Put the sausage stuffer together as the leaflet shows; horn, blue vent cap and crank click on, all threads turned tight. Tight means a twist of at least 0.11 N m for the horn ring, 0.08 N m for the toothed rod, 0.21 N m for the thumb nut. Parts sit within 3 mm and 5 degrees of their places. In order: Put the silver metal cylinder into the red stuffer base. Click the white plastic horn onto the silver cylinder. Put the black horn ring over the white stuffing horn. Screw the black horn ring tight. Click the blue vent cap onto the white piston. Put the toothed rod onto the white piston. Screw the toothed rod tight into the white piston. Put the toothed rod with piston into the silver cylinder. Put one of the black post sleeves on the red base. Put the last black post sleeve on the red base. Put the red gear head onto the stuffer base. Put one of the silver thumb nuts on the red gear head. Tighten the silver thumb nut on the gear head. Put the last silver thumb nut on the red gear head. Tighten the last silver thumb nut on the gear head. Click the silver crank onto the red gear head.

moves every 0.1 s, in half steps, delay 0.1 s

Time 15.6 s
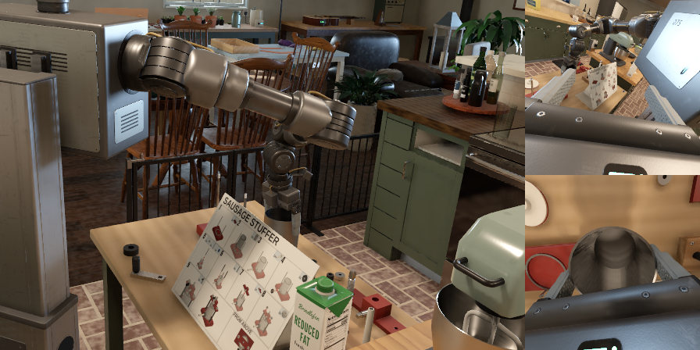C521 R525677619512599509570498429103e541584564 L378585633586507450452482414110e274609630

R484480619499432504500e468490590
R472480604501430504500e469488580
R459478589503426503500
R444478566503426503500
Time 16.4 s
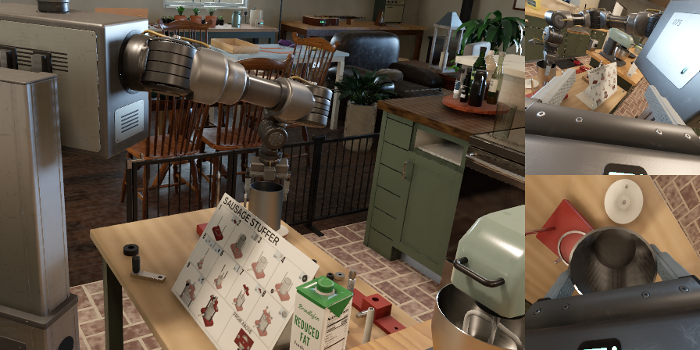C521 R508671649496599514599501517103e532581587 L378585633586507450452482414110e274609630

R401480489507428502500
R407490487509434504500
R419502488509444504500
R450518492505464503500
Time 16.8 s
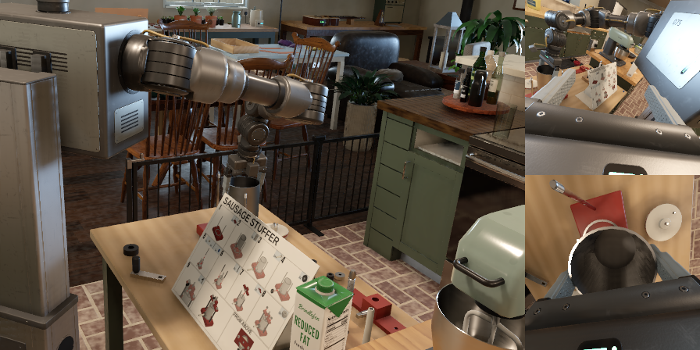C521 R490669648488598516580500560103e530581589 L378585633586507450452482414110e274609630

R478526496
R498522499
hold
hold
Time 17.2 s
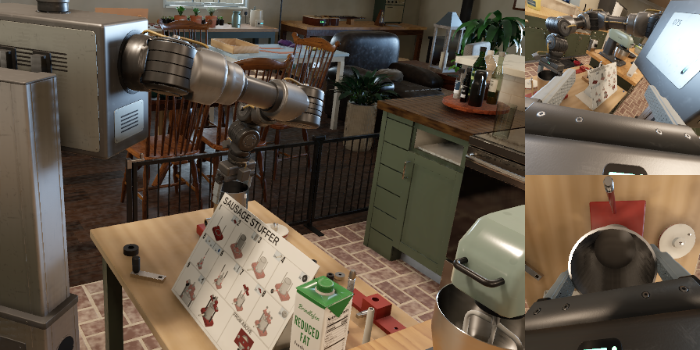C521 R486673647486598515573500568103e528584590 L378585633586507450452482414110e274609630

hold
hold
hold
R500494500
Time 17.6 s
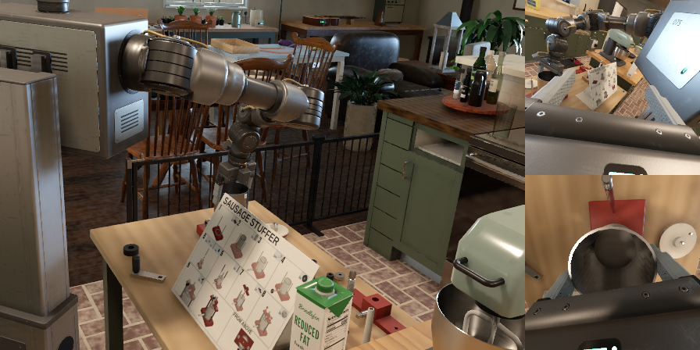C521 R486673647486598515573500568103e529584590 L378585633586507450452482414110e274609630

hold
hold
R498496499
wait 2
R499498498
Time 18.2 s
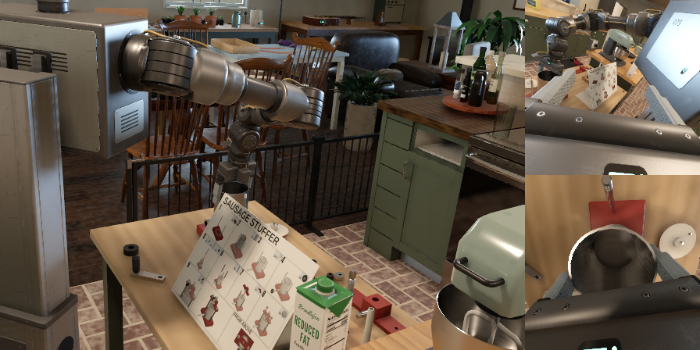C521 R485673647486598515573500568103e528584590 L378585633586507450452482414110e274609630

R499502498
R499506498500498500500
R499506498
R498506499
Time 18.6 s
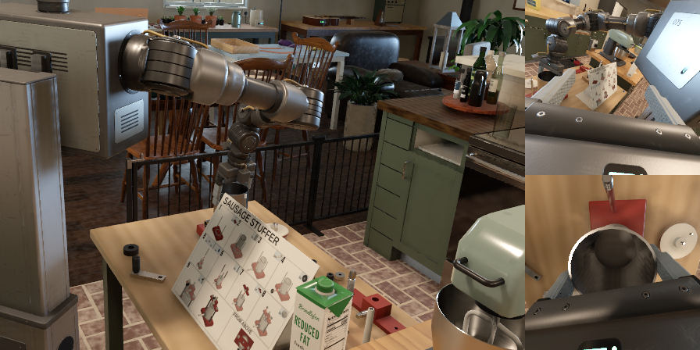C521 R485674647486598515573500568103e528584590 L378585633586507450452482414110e274609630

R498506499
R499508498
R499508498
R499508498
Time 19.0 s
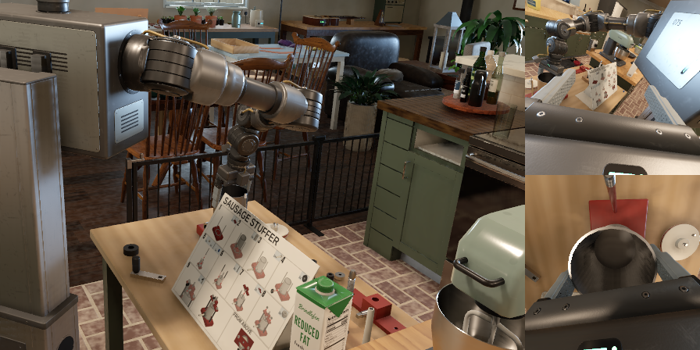C521 R485676647486598515573500569103e528586590 L378585633586507450452482414110e274609630

R499508498
R499508498
R500508500
R500506500
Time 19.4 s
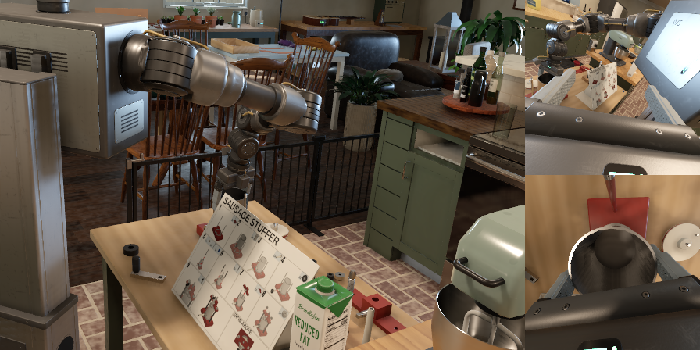C521 R485679647485598515573500569103e527587590 L378585633586507450452482414110e274609630

R500506500
R499506498
R499508498
hold
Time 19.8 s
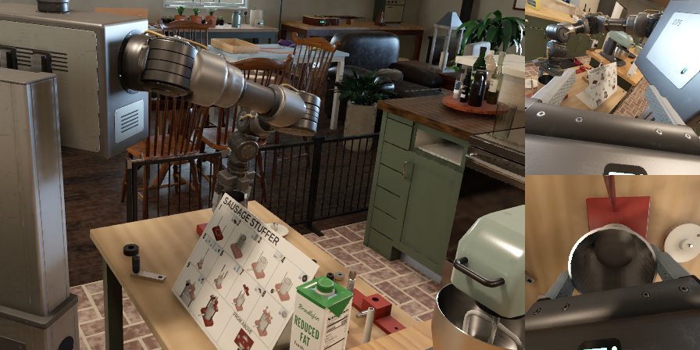C521 R485681647486598515573500569103e527588590 L378585633586507450452482414110e274609630

R499502498
hold
hold
R500496500
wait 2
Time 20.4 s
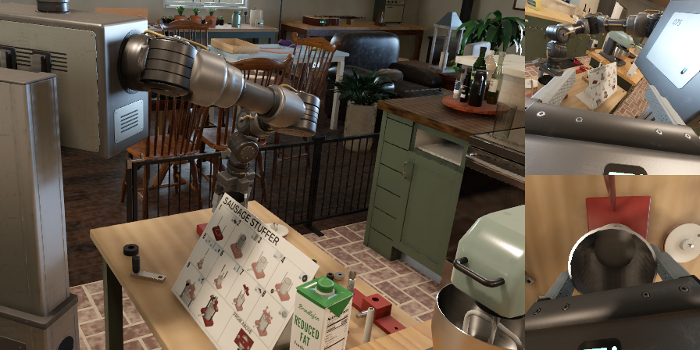C521 R485681647486598515573500569103e527588590 L378585633586507450452482414110e274610630

hold
R499496498
hold
hold
R500496500
hold
R500500500500500500510
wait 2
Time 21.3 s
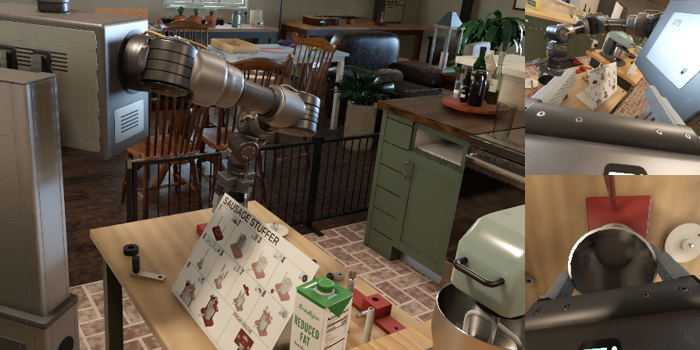C521 R485681647486598515573500569104e527588590 L378585633586507450452482414110e274609630

hold
R501492498
R503476495
R507452494499500498500
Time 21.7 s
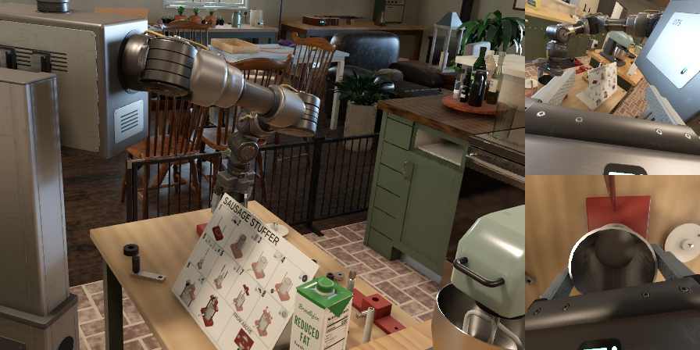C521 R485680646486598515573500569110e527587589 L378585633586507450452482414110e274609630

R512430492501500496500
R524426504503502489500
R536434525508504479500
R546452543512504469500
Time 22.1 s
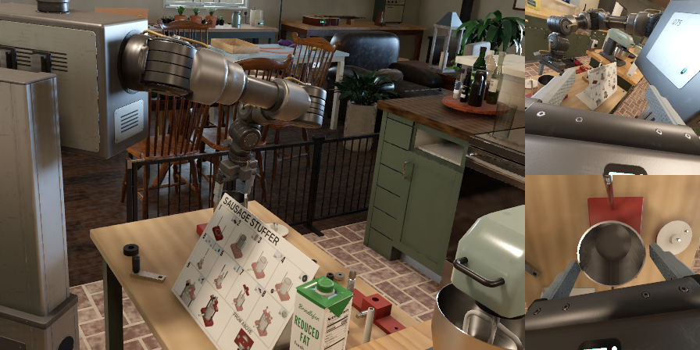C521 R489668646490598517573495568110e530579589 L378585633586507450452482414110e274609630

R548462551515504465500
R549468555514506463500
R549466555514506463500
R548468551512506463500
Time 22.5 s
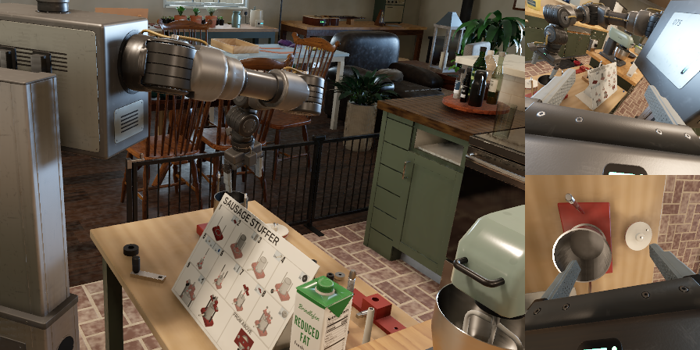C521 R498660656513596526572473564110e527575596 L378585633586507450452482414110e274609630

R544470545513506465500e472478539
R536476538511504472500e471472537
R525480528508504479500e479474529
R515488516504502486500e487484518
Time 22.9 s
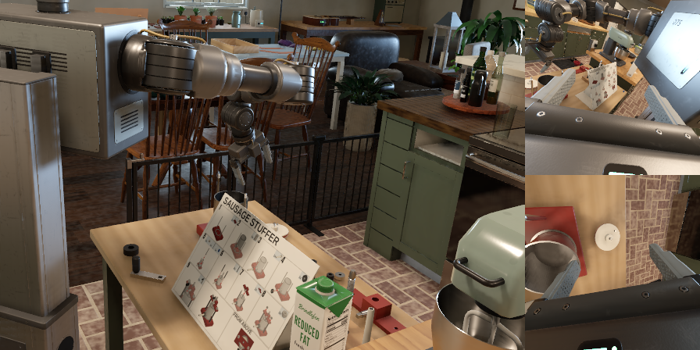C521 R506655664534589532566453559110e522570603 L378585633586507450452482414110e274609630

R508496506e493490510
Re499498502
hold
hold
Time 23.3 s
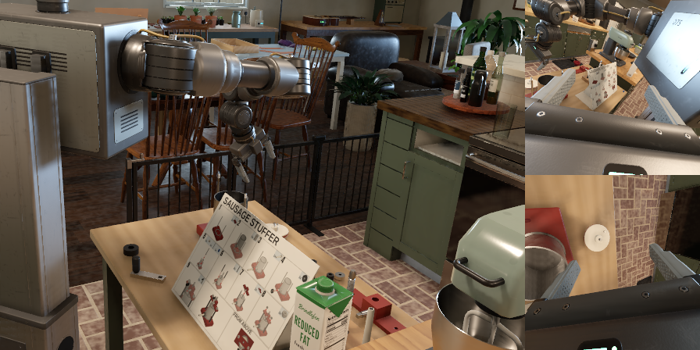C521 R507654666538587533564450558110e521569604 L378585633586507450452482414110e274609630

B500500499
B498500492
B494500477
R501498498 B490500460
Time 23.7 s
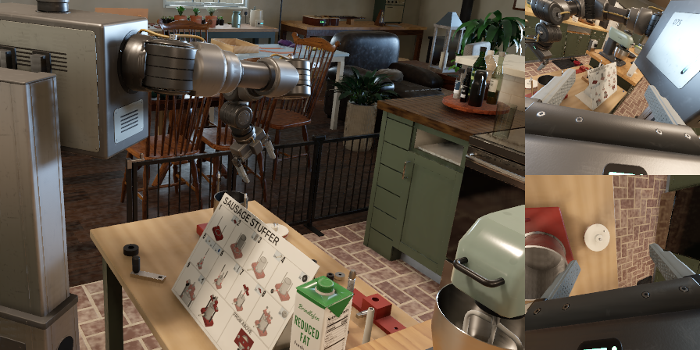C521 R508654664538587532565450557110e522569600 L379585633586507449451482415110e276609632

R505498494 L505498494 B487501445
R506498492 B485501435
B483501428
B482501426
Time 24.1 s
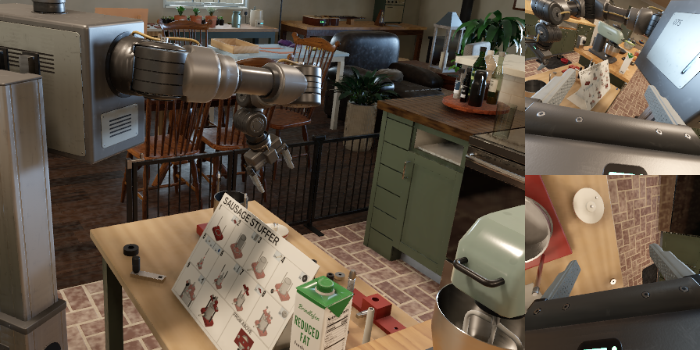C521 R525654637543587526573450546110e528569569 L392585628576507436438482424110e292610645

B482501428
B484501434
B486501444
B490501458
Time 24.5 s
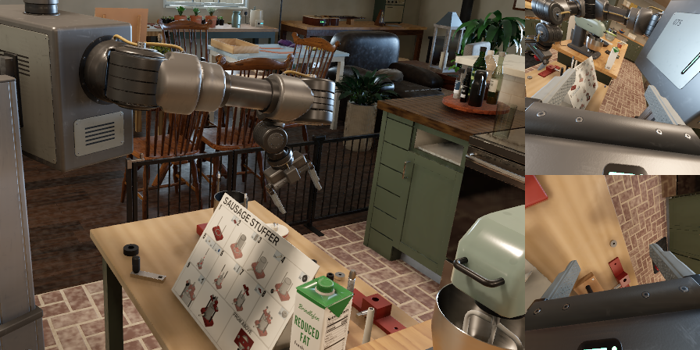C521 R538654601547587517581450530110e528569536 L406584618562507422424482438110e310609655

B493500474
R497500505
R496500509 L495500506
L495500506
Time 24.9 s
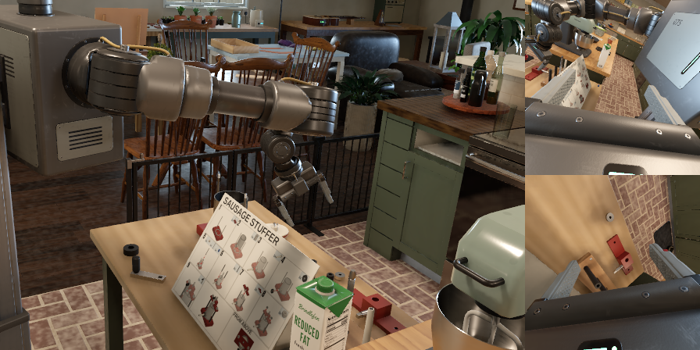C521 R541654589548587514583450525110e527569528 L411584615557507418420482443110e315609657

hold
L501500498
hold
R501500498
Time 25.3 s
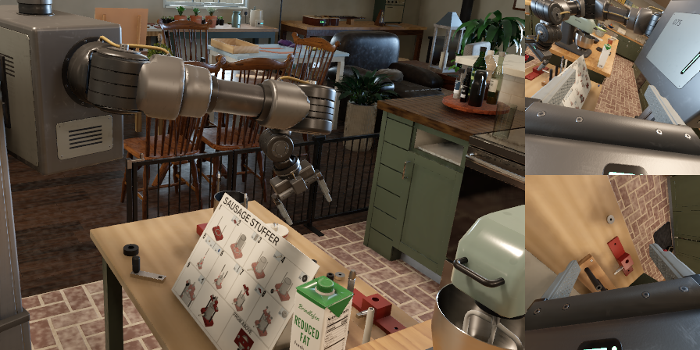C521 R541654590548587514583450525110e527569529 L410585615557507418420482443110e315609657

hold
hold
hold
hold
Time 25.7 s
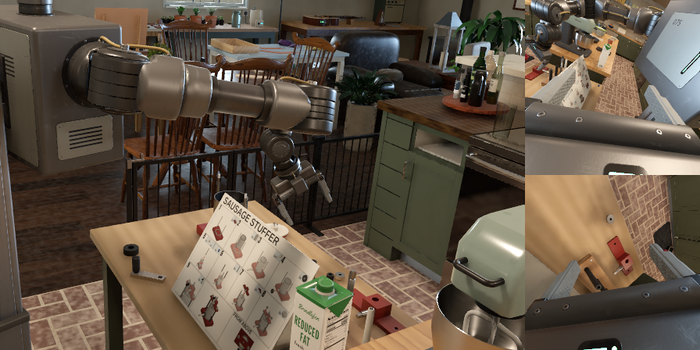C521 R541654591548587514583450525110e527569529 L410585615557507418420482443110e315609657

R501488483502504501460e507486488
R500476465505508503460e516460475
R501456437509514504460e522436454
R499442417512520505460e525420436
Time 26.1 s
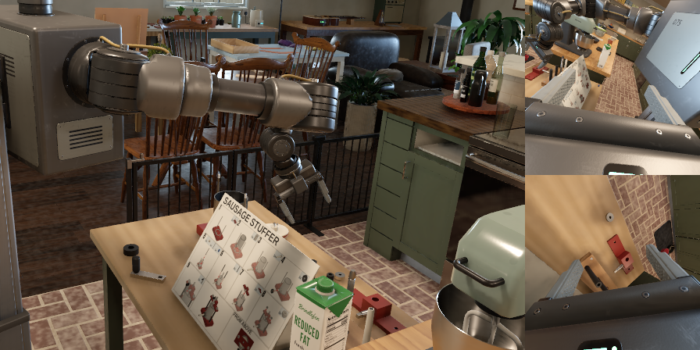C521 R541651586548587514584450521086e529563524 L410585615557507418420482443110e315609657

R498434401515522508466e525420414 Le500500500
R499432396515524508500e518418405
R499436396515524508500e514438396
R500428400515524508500e506436392
